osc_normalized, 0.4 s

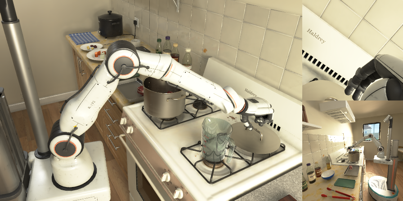R 848 8 116, 35 8 -93, 92 19 35, 25, tips 21 43 177, 34 90 178, 9 90 178, -14 57 94, -30 55 85. Base. Camera 164 -775 793, 22 83 -51, 97 -25 0

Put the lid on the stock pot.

[0.076, 0.014, -0.190, 0.001, 0.009, -0.012, 0.63, 0.000, 0.000, 0.000, 0.000, 0.000, 0.000, 0.000, 0.000, 0.000, 0.000, 0.000, 0.000, 0.000, 0.000, 0.000, 0.000, 0.000, 0.000]
